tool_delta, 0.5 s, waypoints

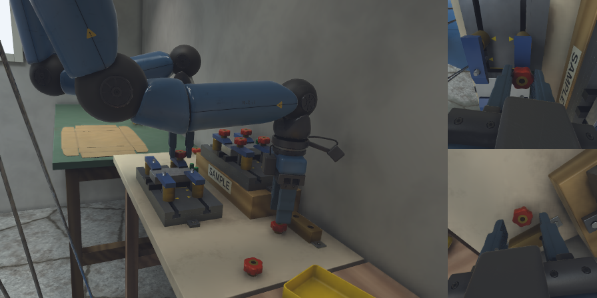R 138 284 593, 0 100 0, -4 0 100, 48. L -91 236 785, 0 100 0, 96 0 28, 30. Base. Camera 1046, 2 27 96, 100 -8 0

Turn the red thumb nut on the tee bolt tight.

R500500500 L500500497500500635494 B500500500
